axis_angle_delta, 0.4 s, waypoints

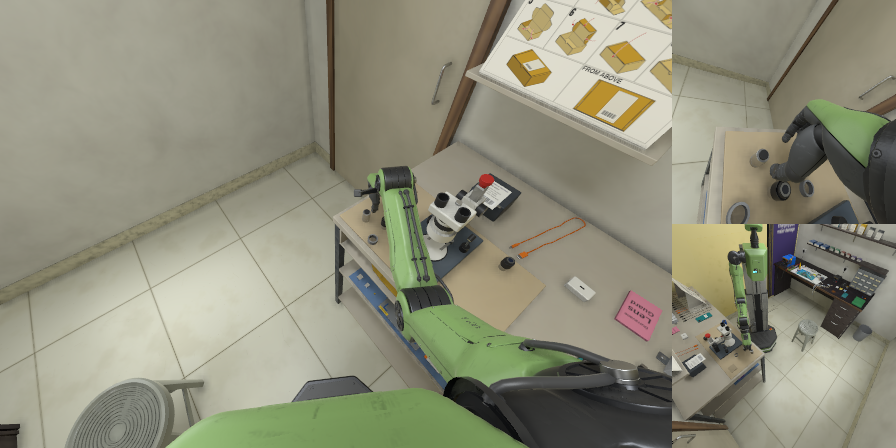R 639 -175 105, 0 0 -100, 100 -5 0, 25, tips 15 19 124, 15 74 125, 6 44 74, -10 40 66. Base. Camera 122 -7 742, 57 -6 -82, -11 -99 0

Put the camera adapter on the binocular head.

position: 0.4 1.3 -4.2; rotation: 0.05 -0.09 0.99 1.9; gripper: 2.5; thumb: 0.0 0.0 0.0; index: 0.0 0.0 0.0; middle: 0.0 0.0 0.0; ring: 0.0 0.0 0.0
base: 0.0 0.0 0.0
